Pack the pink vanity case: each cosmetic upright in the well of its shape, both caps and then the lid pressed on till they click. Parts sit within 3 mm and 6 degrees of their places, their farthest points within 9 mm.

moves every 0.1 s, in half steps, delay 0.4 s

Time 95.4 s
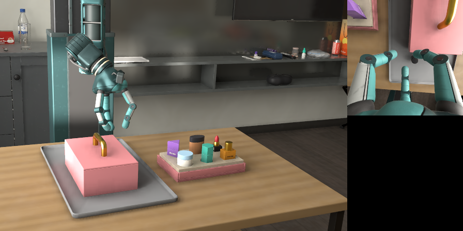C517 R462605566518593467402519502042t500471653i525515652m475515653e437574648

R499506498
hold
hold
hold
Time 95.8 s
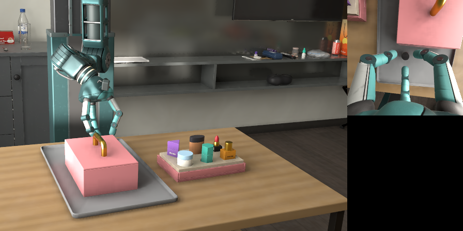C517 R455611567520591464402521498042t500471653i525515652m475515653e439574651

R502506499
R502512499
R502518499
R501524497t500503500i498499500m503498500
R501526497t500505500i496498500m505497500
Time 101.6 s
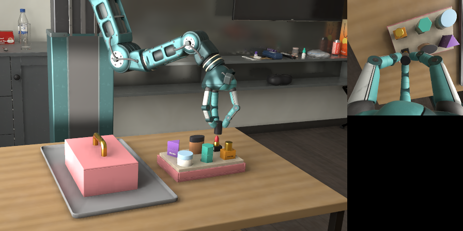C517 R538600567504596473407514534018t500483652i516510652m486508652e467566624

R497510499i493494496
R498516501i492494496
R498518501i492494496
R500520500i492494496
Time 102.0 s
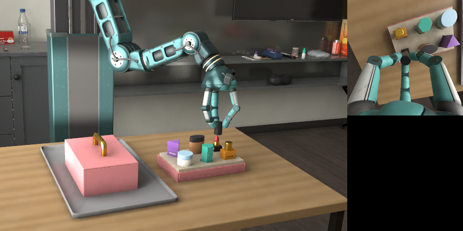C517 R538600567504596473407514534018t500483652i516510652m486508652e466566624

R500518500i492494496
R500516500i492494496
R500512500i492494496
Ri492494496
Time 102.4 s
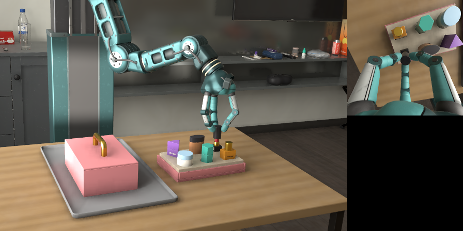C517 R538603567504596473407514534019t500483652i517510652m486508652e466567624

R500502500i492494496
Ri493494496
Ri493494496
Ri493493496
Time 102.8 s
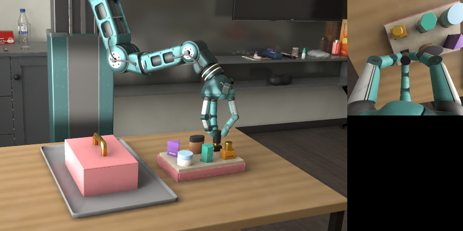C517 R538607567504596473407514534019t500483652i517510652m486508652e465567625

R500500500i493493496
R500504500i493493496
R500508500i493493496
R500508500i493493496
R500508500t500505498i494495498m507496497
Rt500502499i498498499m502499499
Rt500499500i501500500m499500500
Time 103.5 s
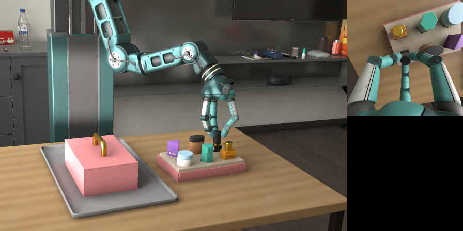C517 R538607567504596473407514534019t500483652i517510652m486508652e465567625

Rt500499500m499501500
Rt500498500i501501500m498501500
Rt500498500i502501500m498501500
Rt500497500i503502500m497502500
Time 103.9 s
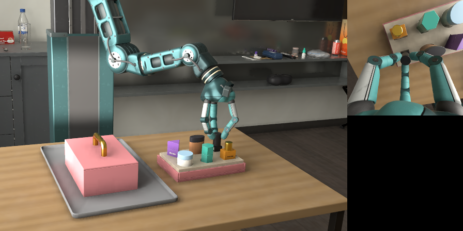C517 R538608567504596473407514534020t500482652i517510652m485509652e465567625

Rt500497500m496502500
Ri501500500
Rt500498500
hold
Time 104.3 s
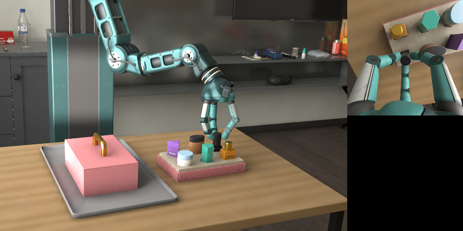C517 R538609567504596473407514534025t500480652i519511652m483510653e465567625

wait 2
R500494500
R500488500
R500478500
R500472500
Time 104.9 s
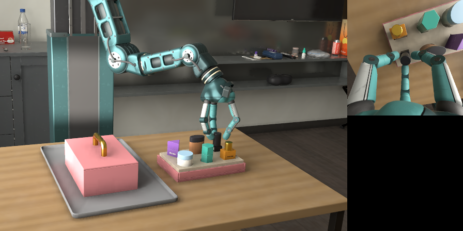C517 R538609567504596473407514534031t500476652i521512652m480512653e465567625

R500474500
R500482500t500502500i499499500m503498500
R500490500t500505500i497498500m505497500
R499494498
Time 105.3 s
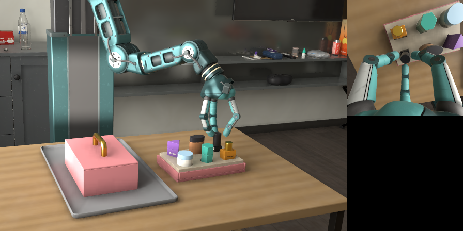C517 R538605567504596473407514534031t500476652i521512652m480512653e465567625

Rt500505500i497498500m505497500
R501500497t500505500i497498500m505497500
R500502496t500505500i497498500m505497499
R499504494t500505500i497498500m505497499
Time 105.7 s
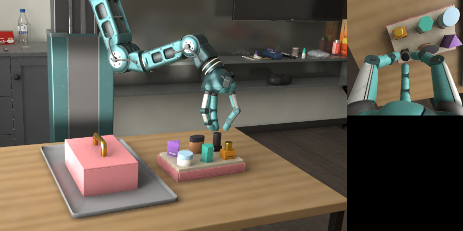C517 R538602567504596473407514534025t500480652i519511652m483510653e466567624

R499504494t500505500i496498500m505497500
R501504493t500505500
Rt500505500i496498500m504498500
R501502497t500505500i496498500m504497500
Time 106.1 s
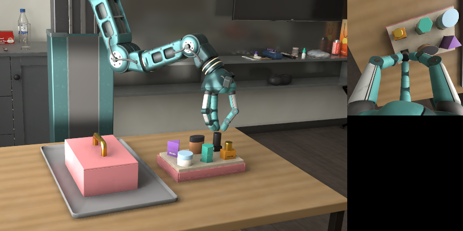C517 R538602567504596473407514534014t500486652i515509652m489507652e466567624

R499504498t500505500i496498500
R497510499i496498500
R495518503501500502500i496498500
R494528506503500505500i495497500
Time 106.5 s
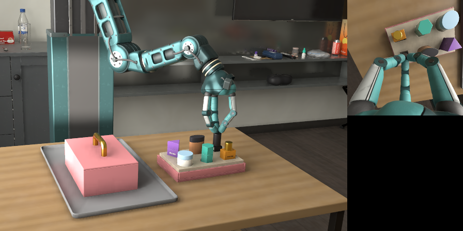C517 R538603565504596473407514534003t500492653i511507652m493504653e466566623

R491536505t500504498i498499499m502499499
R490542506506502506500t500507496i494497496m504498498
R487544505t500509496i492495495m505497498
R489546504t500513493i487492492m510494495
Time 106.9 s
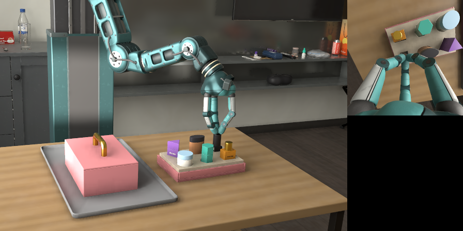C517 R537603565505596472407514534000t500492654i509505653m495503652e466566623

R489546504t500516492i485491490m513493493
hold
hold
R489540501
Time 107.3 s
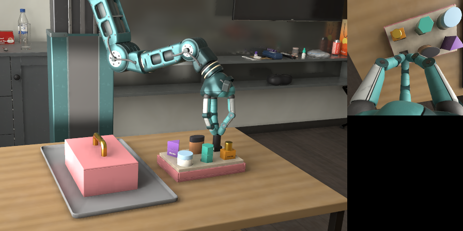C517 R537604566505596472407514534000t500491654i509505653m497502650e466566624

R491532500
R496518497503500505500t500508495i491495494m505497497
R500504496501500502500t500495498i503501498m493504501
R502496495t500486499i511506499m484509502
R502490495500500500500t500486500m484509503
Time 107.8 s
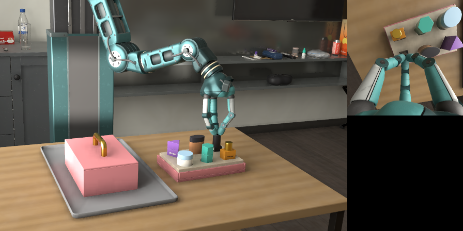C517 R537604566504596472407514534000t500492654i509505653m497502650e466567624

R500492500i509505501m484509503
R498496505m488507502
R500498509m490506502
R501498511
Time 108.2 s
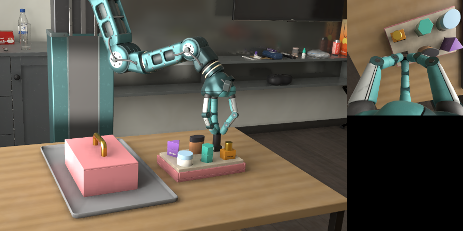C517 R538604565504596473407513534014t500483652i514508651m490506650e466567623

R502498508m499500500
R500500504m504498500
R499504503m505497499
R498512501
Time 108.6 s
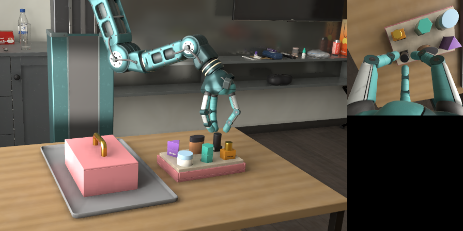C517 R537602566504596473407513534033t500477653i520512652m476514653e466566624

R500522500
R500528500t500503500i498499500m502499500
R500524500t500506500i496498500m504498500
R500516500
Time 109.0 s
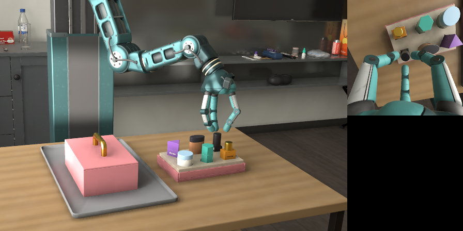C517 R538603567504596473407514534031t500477653i520512652m479512653e466567624

R499508498t500506500i496498500m504498500
Rt500506500i498499500m504498500
R500502500t500500499i500500499m504498500
Rt500504498i495497498m504498498
